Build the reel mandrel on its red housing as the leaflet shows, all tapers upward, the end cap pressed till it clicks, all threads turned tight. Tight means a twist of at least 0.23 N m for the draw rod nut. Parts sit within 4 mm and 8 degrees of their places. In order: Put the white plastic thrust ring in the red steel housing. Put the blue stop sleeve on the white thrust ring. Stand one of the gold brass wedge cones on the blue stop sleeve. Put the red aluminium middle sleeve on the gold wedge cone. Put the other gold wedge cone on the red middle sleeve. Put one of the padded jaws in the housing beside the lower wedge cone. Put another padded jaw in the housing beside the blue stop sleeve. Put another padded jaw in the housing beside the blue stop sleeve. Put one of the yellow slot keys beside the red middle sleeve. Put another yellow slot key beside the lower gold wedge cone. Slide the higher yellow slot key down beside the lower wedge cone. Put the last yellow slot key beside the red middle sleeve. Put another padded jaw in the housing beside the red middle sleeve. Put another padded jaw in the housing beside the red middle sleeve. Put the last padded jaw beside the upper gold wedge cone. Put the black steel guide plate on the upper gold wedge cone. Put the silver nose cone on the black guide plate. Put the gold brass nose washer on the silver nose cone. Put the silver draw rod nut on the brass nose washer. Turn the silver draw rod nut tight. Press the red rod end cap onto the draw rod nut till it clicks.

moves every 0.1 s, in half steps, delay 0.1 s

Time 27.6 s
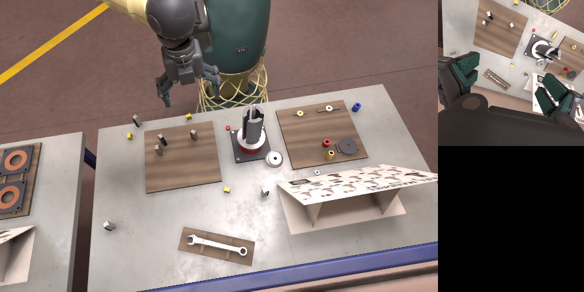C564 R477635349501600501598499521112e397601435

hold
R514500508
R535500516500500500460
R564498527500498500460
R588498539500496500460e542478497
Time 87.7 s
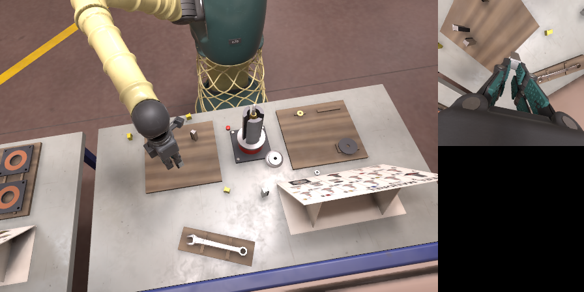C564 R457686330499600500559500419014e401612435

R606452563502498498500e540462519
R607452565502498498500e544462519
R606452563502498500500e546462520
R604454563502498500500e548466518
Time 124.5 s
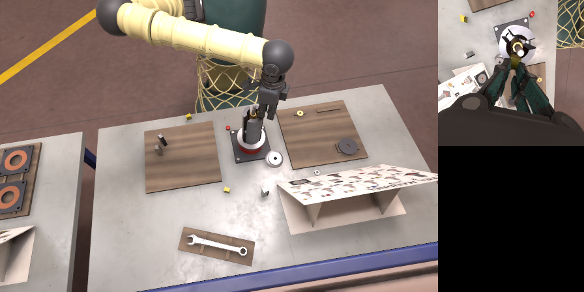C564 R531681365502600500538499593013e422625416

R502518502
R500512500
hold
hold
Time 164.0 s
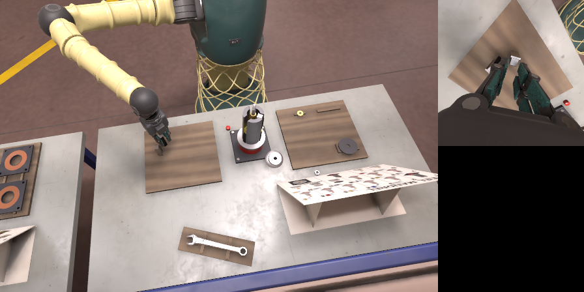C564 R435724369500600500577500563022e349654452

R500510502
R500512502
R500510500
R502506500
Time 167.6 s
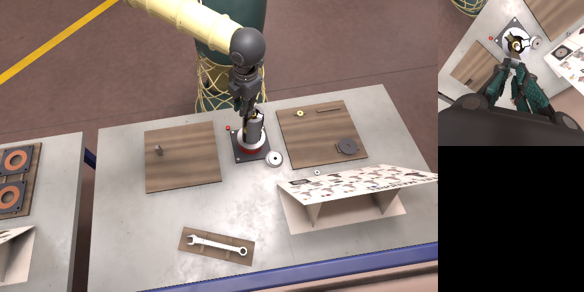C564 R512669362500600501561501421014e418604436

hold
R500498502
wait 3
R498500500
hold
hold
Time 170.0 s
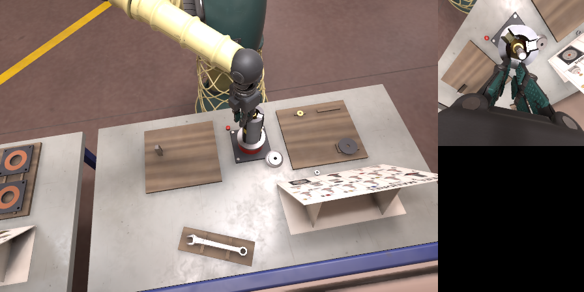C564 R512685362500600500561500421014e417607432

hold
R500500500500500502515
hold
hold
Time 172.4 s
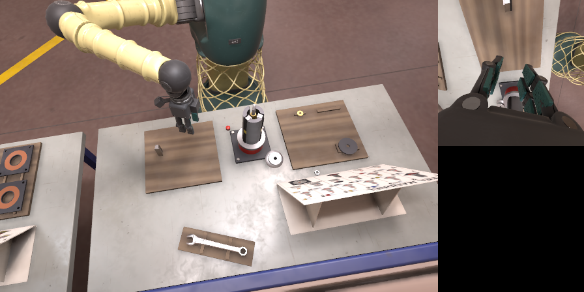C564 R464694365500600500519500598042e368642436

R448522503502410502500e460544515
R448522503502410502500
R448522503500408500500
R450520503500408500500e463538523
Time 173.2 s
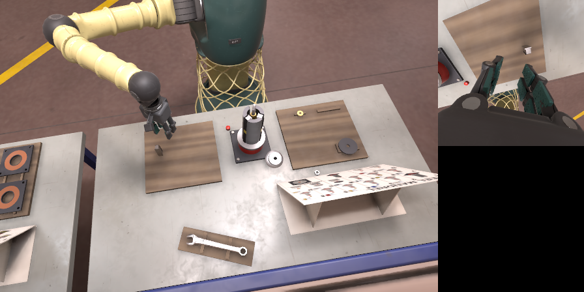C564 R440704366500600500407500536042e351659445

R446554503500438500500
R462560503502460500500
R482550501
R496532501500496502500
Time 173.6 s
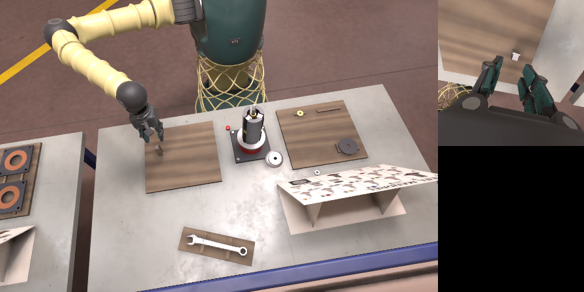C564 R428714366501600500401501489042e344668451

hold
hold
hold
hold
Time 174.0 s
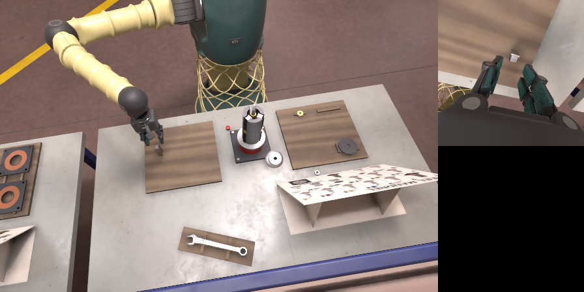C564 R428719367500600500401500487042e344669451

R502512500500504500500
R502522500500506500500
R500528500
R500526502498504500500
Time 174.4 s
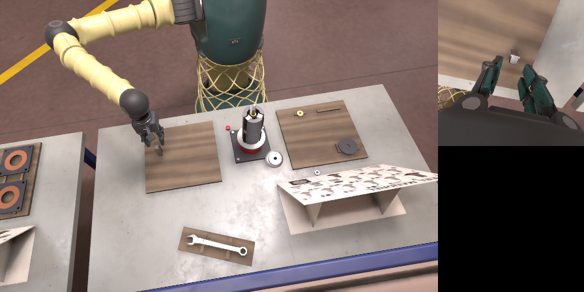C564 R428722366500600501400500490042e344670451

R502524502
R502520502
R502512500
Re498508500
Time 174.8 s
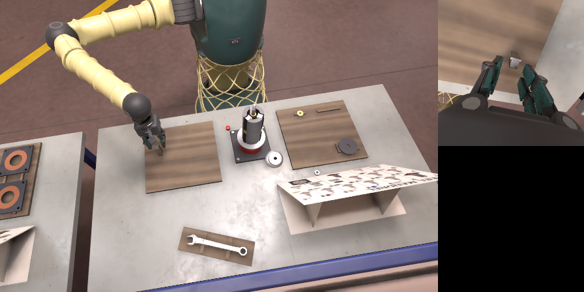C564 R428727366500600500400500491042e344671451

hold
R500498502500500500467
hold
hold
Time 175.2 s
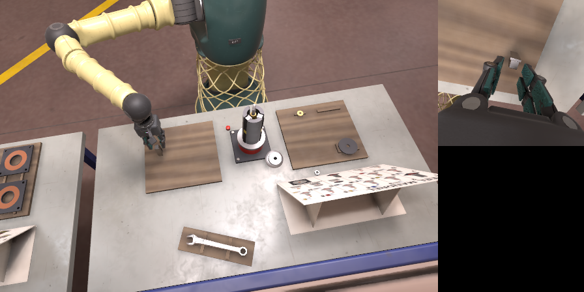C564 R428727366500600500400500491030e343672451

hold
R502500500
hold
R502500500500500500494
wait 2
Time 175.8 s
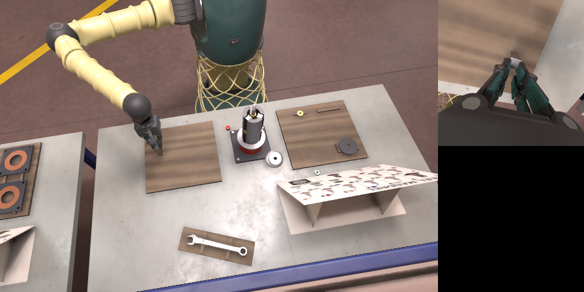C564 R428727366500600500400500492014e343672451

hold
hold
R504476501
R509452503
R527426505
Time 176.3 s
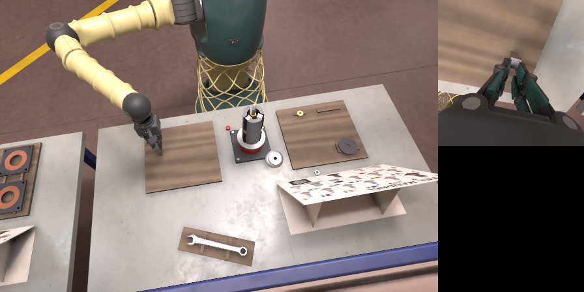C564 R428726366500600500400500491014e344671451

R548414508e524466477
R569416510500498500500
R581426512
R588430513
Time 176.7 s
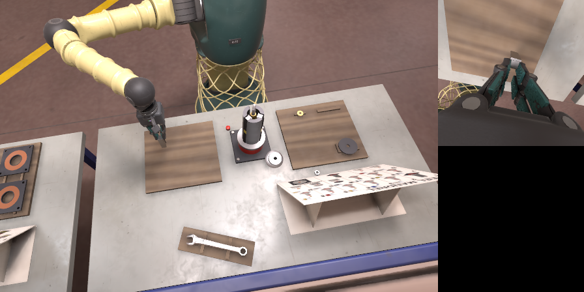C564 R437709368500600500400500491014e348664447

R590432515e550454461
R590432515500498500500e554456460
R588432515e557454464
R588432513502498498500e557452468
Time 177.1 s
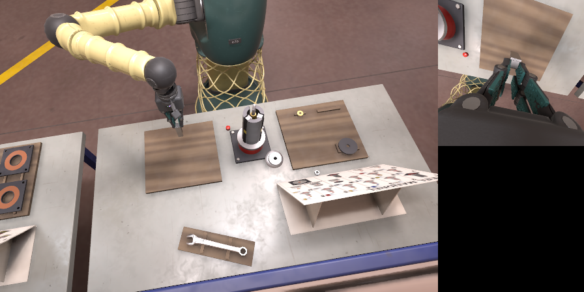C564 R457694371500600500400500490014e360653439

R590432513e562450469
R588434515500498500500e564450471
R588432515e566452472
R590430515e569452476
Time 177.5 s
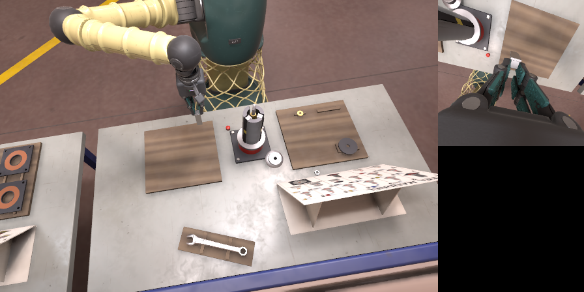C564 R476679374500600501401500489014e373642431

R590432515500498498500e571452477
R590432515e574452481
R588436515e574454483
R590446515500498500500e578460482
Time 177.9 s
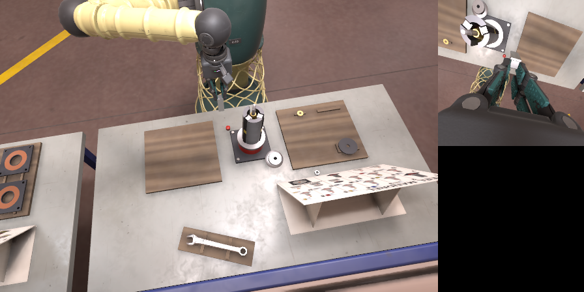C564 R495664377500600501401501488014e389631426

R592460514e578464484
R581486512e564478485
R563512511
R536542508
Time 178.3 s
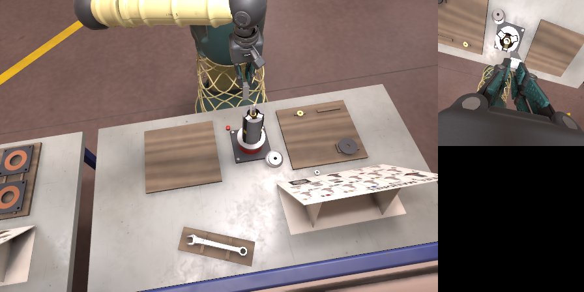C564 R515656380500600501401500487014e406624422

R515560503
R502558500e490526488
R500544500e490522490
R500522500
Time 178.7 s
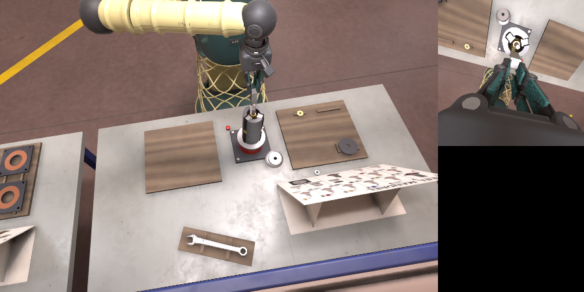C564 R519667380500600501401500487014e408627420

hold
hold
hold
R498506500
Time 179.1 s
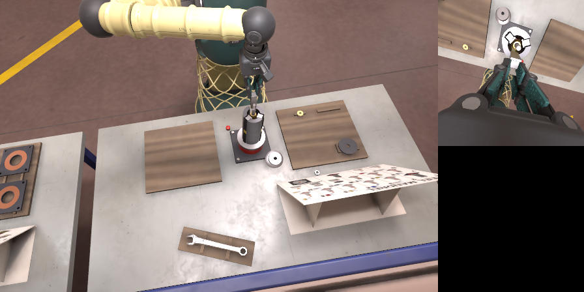C564 R520670380500600501401501487014e407628419

R498514500
R500520500
R500520500
R500524500
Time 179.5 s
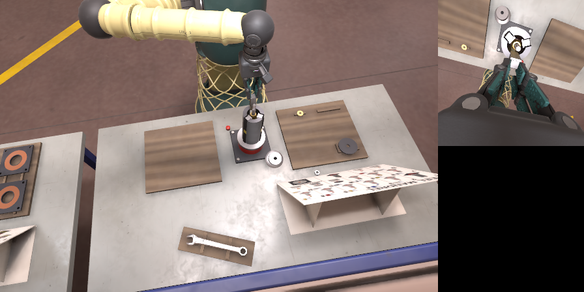C564 R519672380500600501401501487014e407629419

R500530502
R500532502e494516491
R500532502e496518490
R500530502e497514492
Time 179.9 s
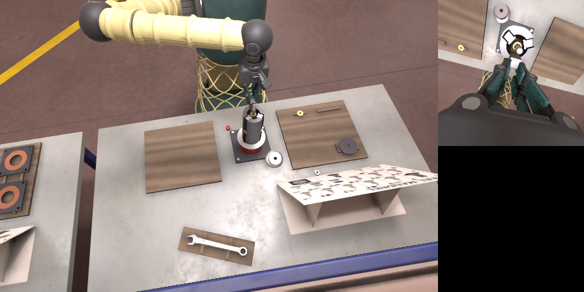C564 R519679381500600501401500487014e406631417

R500526502
R500514502
hold
hold
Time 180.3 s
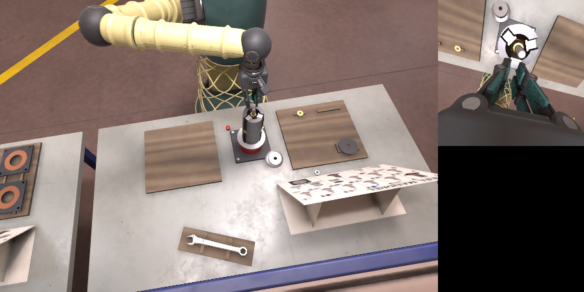C564 R519685381500600501401501487014e405633416

R502498502500500500515
hold
hold
R500500500
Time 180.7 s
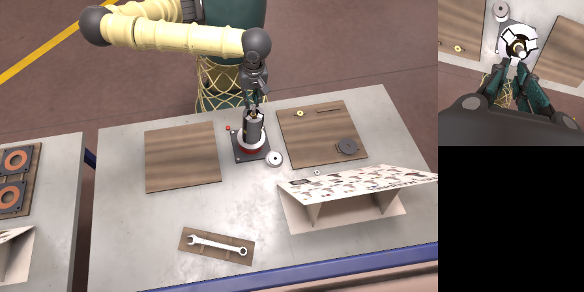C564 R519685381501600501401501487028e405633416

hold
hold
hold
R500478500
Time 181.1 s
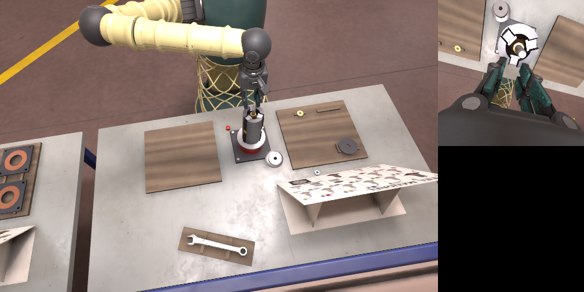C564 R519685381501600501401501487029e405633416

R500456500
R502438502e510478510
R508434501e517478507
R524446496500502502500e531478503
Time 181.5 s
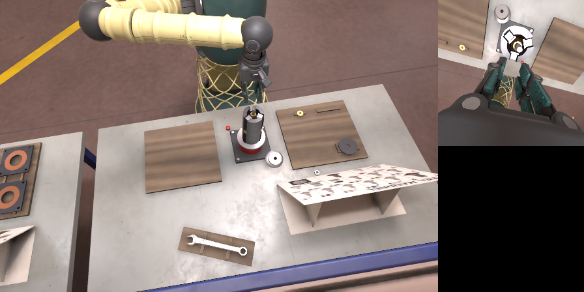C564 R519674381501600501401501487029e406630418

R543468492500504500540
R571496488500510500540
R588518483500518500540e583492477
R600544480500530500540e591500474
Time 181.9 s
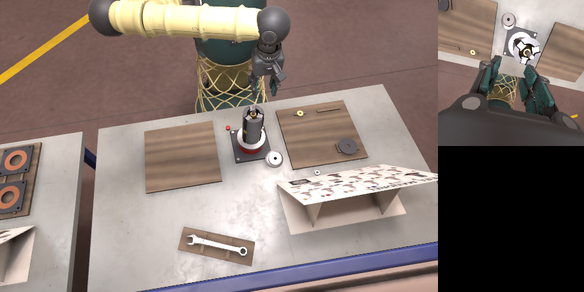C564 R531669378500600501400501492060e416626417

R602562480498540500523e594504478
R602568480498546500500e596506479
R600568482498546498500e595508483
R600568482498546498500e597512485
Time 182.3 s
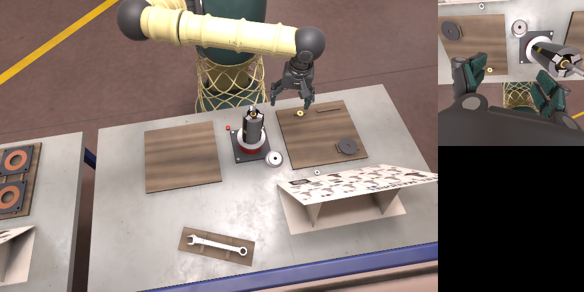C564 R553682374500600501403499523094e437626412

R600568480498548498500e600518489
R602568480498548498500e604520492
R602570480498548498500e605526494
R600568480498548498500e605528498
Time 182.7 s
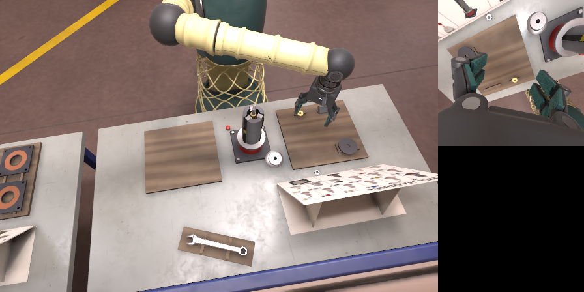C564 R575697369500600501417499556094e460630409

R600568482498548498500e608534501
R600568482498546498500e608542503
R600568480498546498500e609550507
R598570481498540498500e608556512
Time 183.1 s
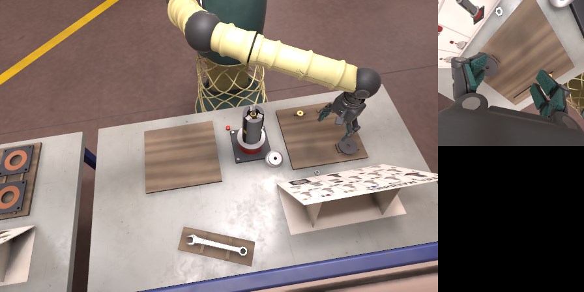C564 R597711365500600501442499581094e484638409

R590570482496532499500e600562513
R569570488496520499500
R541570493498510498500
R519556495
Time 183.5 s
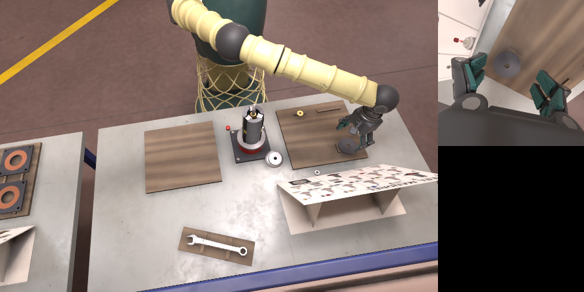C564 R615727362499600501460499592094e506651412

R506540497
R500522502
R500508502
hold
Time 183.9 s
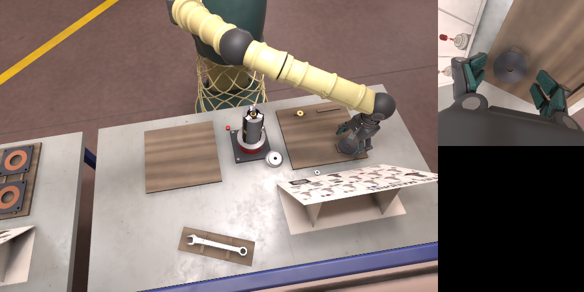C564 R616734361500600500461500592094e509656411

hold
R500510498
R499518496
R500522498
R500520500
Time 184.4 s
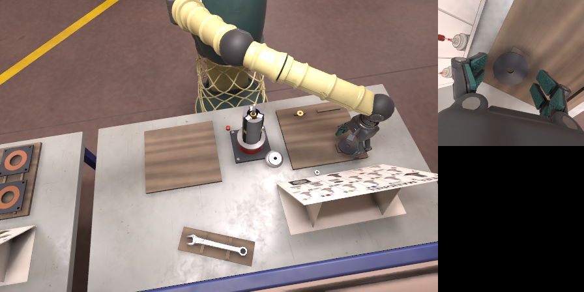C564 R616736361500600500461500592094e509657411

R500512500
hold
hold
R500500502500502500472
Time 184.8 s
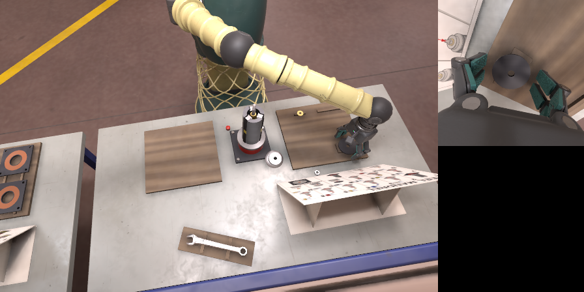C564 R616739361500600500461500592094e509659411

hold
R500500500500500500500
hold
hold
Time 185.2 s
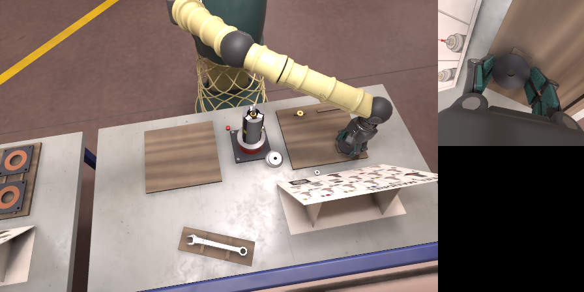C564 R616739361500600500461500592070e509658411

hold
R498476500500500500494e496492499
R492452501e488478500
R474428503e470456501
